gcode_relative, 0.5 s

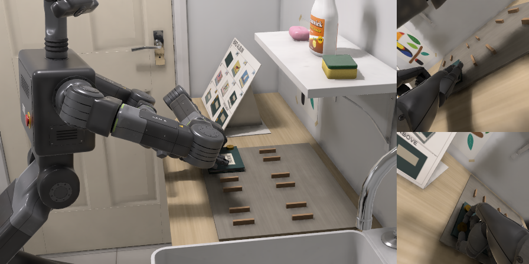R 479 -80 802, -1 0 -100, 93 -36 -1, 11, tips 15 29 107, 18 65 109, 6 45 62, -10 42 56, -22 42 51. L 382 -179 771, 22 -5 -98, -95 20 -22, 28, tips 56 -104 74, 26 -144 96, 4 -151 104, -18 -145 97, -40 -123 85. Base. Camera -217 -1505 1560, 38 83 -40, 90 -43 -3

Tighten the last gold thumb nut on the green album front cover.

T1 G91 G1 X1.7 Y1.9 Z2.1 A-0.1 B-0.3 C53.5 S18.6
T1 M100 (thumb) 0.4 -5.0 -0.4
T1 M100 (index) -1.4 6.8 -0.3
T1 M100 (middle) 0.0 -1.7 7.5
T1 M100 (ring) 0.1 -0.9 5.2
T1 M100 (little) 0.0 -1.2 4.4
T2 G91 G1 X-3.9 Y0.6 Z-6.5 A0.6 B2.2 C0.1 S16.3
T2 M100 (middle) 0.0 -5.1 -2.7
